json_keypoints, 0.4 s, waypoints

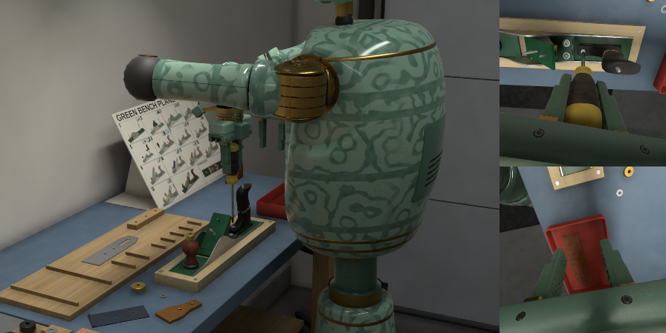R 339 -207 1091, 1 1 -100, 100 -1 1, 42. L 352 -4 1084, -3 -1 -100, -18 -98 1, 29. Base. Camera -441 1504 1616, 42 -86 -30, -90 -44 0
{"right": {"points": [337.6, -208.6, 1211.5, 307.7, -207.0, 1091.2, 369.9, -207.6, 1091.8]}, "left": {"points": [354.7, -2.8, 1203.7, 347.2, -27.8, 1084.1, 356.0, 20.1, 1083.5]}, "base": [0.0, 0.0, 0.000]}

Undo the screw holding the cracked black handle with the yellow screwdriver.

{"right": {"points": [337.3, -209.3, 1211.6, 307.7, -207.6, 1091.2, 369.9, -208.1, 1092.0]}, "left": {"points": [354.8, -4.6, 1204.3, 335.6, -11.7, 1084.5, 371.0, 4.5, 1084.2]}, "base": [0.0, 0.1, 0.000]}
